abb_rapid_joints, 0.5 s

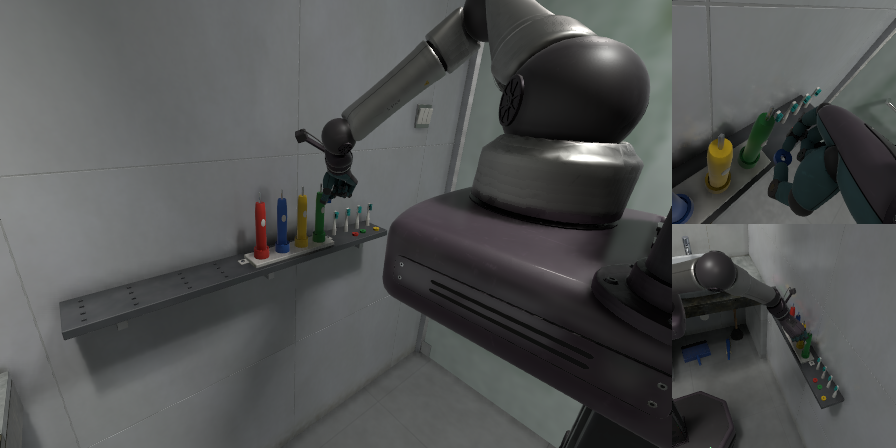R joints 50 64 49 102 61 -54 -41, 591 -179 146, 25 9 -96, 40 -91 2, 7, tips 18 31 107, 18 61 109, 6 44 67, -10 41 60, -21 40 54. Torso joints 928. Base. Camera -24 394 415, 66 -66 -37, -69 -72 6
MoveAbsJ [50.0,64.2,48.9,102.4,61.1,-54.0,-40.8], vmax, fine, tool0;
g_MoveTo 6.9;
Set_thumb [17.8,30.7,106.6];
Set_index [18.0,60.7,108.9];
Set_middle [6.2,44.3,67.0];
Set_ring [-10.1,41.5,59.7];
Set_little [-21.4,40.2,54.1];
Set_torso [928.1];
Set_base [0.0,0.0,0.0];

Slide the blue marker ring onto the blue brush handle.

MoveAbsJ [36.7,62.4,54.5,95.3,74.5,-64.8,-43.5], vmax, fine, tool0;
g_MoveTo 3.3;
Set_thumb [17.8,31.7,105.6];
Set_index [19.0,56.2,106.9];
Set_middle [6.3,44.3,67.3];
Set_ring [-10.0,41.7,60.0];
Set_little [-21.3,40.6,53.0];
Set_base [0.0,0.1,0.0];
